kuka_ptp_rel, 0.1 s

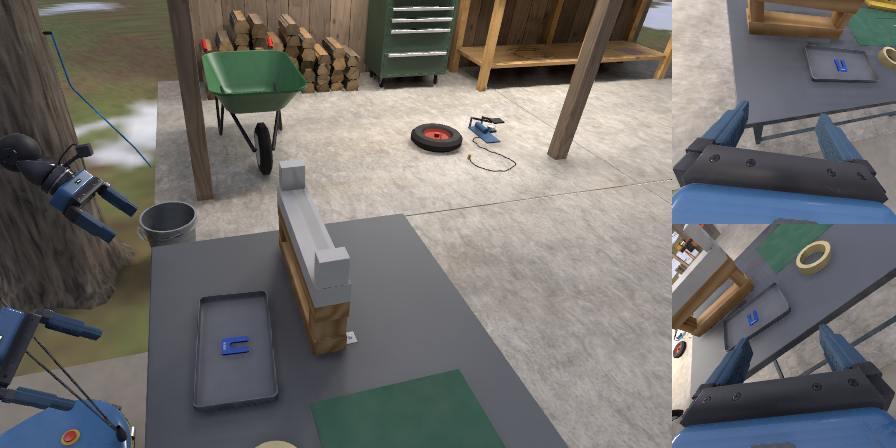R joints 6 -47 130 0 -27 -156, 333 -243 990, 82 -9 -56, -33 -89 -32, 94. L joints -8 -38 129 17 -43 163, 364 130 988, 71 -31 -63, -34 -94 7, 94. Torso joints 802. Base. Camera 546 -767 1578, 25 77 -58, 96 -28 4

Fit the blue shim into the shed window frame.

R: PTP_REL {A1 -1.15, A2 0.87, A3 0.01, A4 -1.09, A5 -1.47, A6 1.23}
R: GRIP(58.0)
L: PTP_REL {A1 0.34, A2 -0.04, A3 -0.01, A4 0.41, A5 -0.05, A6 -0.49}
SET_base({forward 0.3, left -0.5, turn_left -0.03})
